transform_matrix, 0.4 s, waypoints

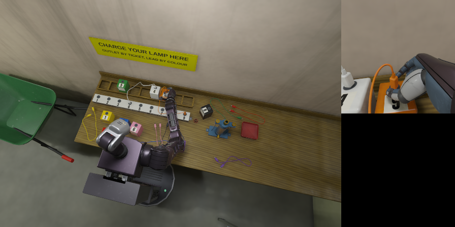R 624 -60 103, 45 59 -67, 87 -45 19, 16, tips 15 20 104, 13 61 105, 6 36 58, -8 35 50, -18 34 46. Base. Camera -49 -262 1387, 36 9 -93, 22 -98 -1
matrix: 0.189 0.872 0.452 0.624 0.673 -0.450 0.586 -0.060 0.715 0.194 -0.672 0.103; gripper: 0.016; thumb: 0.015 0.020 0.104; index: 0.013 0.061 0.105; middle: 0.006 0.036 0.058; ring: -0.008 0.035 0.050; little: -0.018 0.034 0.046
base: 0.000 0.000 0.000

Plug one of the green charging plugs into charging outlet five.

matrix: 0.162 0.931 0.328 0.589 0.870 -0.291 0.397 -0.197 0.465 0.221 -0.857 0.170; gripper: 0.017; thumb: 0.013 0.019 0.104; index: 0.013 0.060 0.105; middle: 0.006 0.037 0.062; ring: -0.008 0.034 0.055; little: -0.017 0.033 0.050
